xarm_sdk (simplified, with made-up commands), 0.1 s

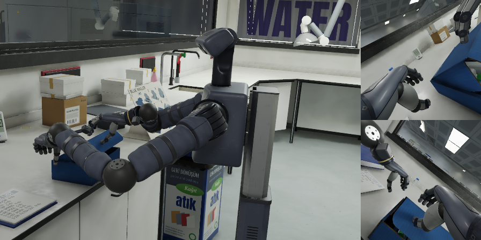R 506 37 177, 54 6 -84, 83 9 54, 41, tips 15 19 124, 21 74 125, 4 74 126, -12 75 122, -27 77 109. L 639 141 117, 21 -36 -91, -70 60 -39, 52, tips 15 -13 125, 21 -80 126, 4 -80 125, -12 -80 122, -27 -83 109. Base. Camera -36 1468 622, 15 -96 -23, -98 -17 6
right.set_servo_cartesian([506.2, 36.8, 177.1, 147.0, 0.0, 96.1])
right.set_gripper_position(362)
right.move_thumb(14.8, 18.6, 124.2)
right.move_index(21.1, 74.4, 125.4)
right.move_middle(4.2, 74.5, 125.7)
right.move_ring(-12.2, 74.8, 121.8)
right.move_little(-27.0, 76.6, 109.2)
left.set_servo_cartesian([638.9, 141.5, 117.0, -156.7, -7.1, -133.9])
left.set_gripper_position(461)
left.move_thumb(15.4, -12.9, 124.8)
left.move_index(21.1, -80.0, 125.7)
left.move_middle(4.3, -80.0, 125.4)
left.move_ring(-12.2, -80.3, 121.6)
left.move_little(-27.2, -82.7, 109.1)
base.move(0.0, 0.0, 0.0)

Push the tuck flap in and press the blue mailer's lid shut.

right.set_servo_cartesian([506.9, 36.5, 176.6, 147.0, -0.1, 96.2])
right.set_gripper_position(369)
right.move_thumb(15.2, 18.2, 124.4)
right.move_index(21.1, 74.7, 125.6)
right.move_middle(4.1, 75.3, 124.9)
right.move_little(-27.0, 76.7, 109.2)
left.set_servo_cartesian([665.2, 116.9, 83.7, -158.5, -8.1, -134.3])
left.set_gripper_position(458)
left.move_index(21.2, -80.2, 125.8)
left.move_middle(4.3, -80.1, 125.4)
left.move_ring(-12.1, -80.4, 121.6)
left.move_little(-27.2, -82.8, 109.1)
